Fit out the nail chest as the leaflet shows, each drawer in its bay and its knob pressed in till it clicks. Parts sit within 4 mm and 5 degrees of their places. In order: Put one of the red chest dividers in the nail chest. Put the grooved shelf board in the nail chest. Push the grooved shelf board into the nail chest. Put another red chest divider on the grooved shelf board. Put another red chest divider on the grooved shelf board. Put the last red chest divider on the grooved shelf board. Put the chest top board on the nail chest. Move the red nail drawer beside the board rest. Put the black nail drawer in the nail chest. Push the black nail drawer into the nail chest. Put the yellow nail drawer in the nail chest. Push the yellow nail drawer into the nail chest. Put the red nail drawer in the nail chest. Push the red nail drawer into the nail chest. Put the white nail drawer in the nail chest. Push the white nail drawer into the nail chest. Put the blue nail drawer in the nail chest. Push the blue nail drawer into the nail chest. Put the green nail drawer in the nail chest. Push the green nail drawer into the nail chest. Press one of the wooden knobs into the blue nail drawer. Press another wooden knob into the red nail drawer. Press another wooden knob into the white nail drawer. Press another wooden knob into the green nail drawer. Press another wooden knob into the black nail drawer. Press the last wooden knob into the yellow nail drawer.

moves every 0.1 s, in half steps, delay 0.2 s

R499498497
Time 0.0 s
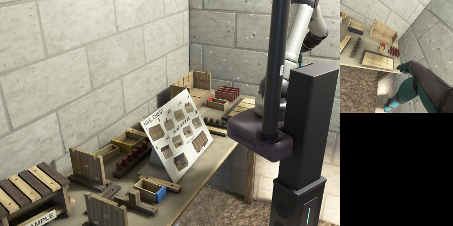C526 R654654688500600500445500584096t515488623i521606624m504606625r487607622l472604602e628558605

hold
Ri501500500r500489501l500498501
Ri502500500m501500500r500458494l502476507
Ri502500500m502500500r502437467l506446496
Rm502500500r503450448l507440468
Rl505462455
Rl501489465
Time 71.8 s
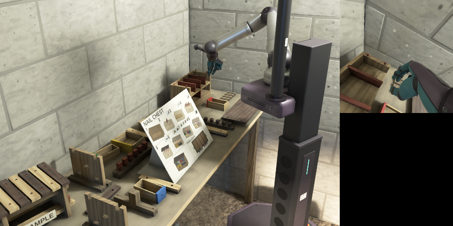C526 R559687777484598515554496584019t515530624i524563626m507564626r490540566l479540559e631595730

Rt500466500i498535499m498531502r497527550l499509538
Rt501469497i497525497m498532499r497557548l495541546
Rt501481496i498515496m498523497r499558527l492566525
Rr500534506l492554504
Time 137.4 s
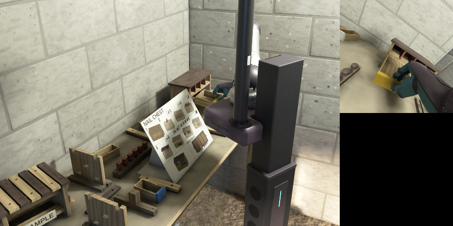C526 R565712734463592510421463549004t515536624i523556626m506556625r490543556l478542551e593600675

hold
hold
R495512490501504503500
R491524486502508505500
R485524490502508505500
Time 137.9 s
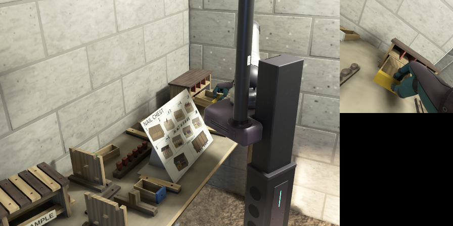C526 R565712734463592510421463549004t516537624i522556626m506556625r490543556l478542551e593600675

R481514499
R480504507501502503500
R480502507t502519493
R485502505500500500500
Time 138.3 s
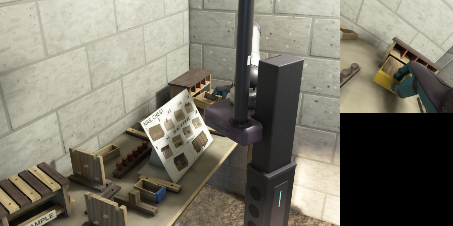C526 R562715733461591512424461552004t516537624i522557626m506556625r490543556l478542551e594602675

R489500502499500497500
R490498498498500495500
R490496494498500495500
R488494493498498495500
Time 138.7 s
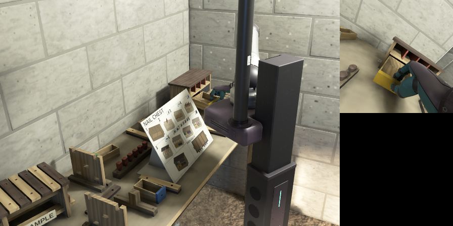C526 R560716734461591512424461552004t515536624i522556626m506556625r490543556l478542551e592603676

R490492494498496495500
R493490502498492495500
R495490509496488494500
R497490514498488495500
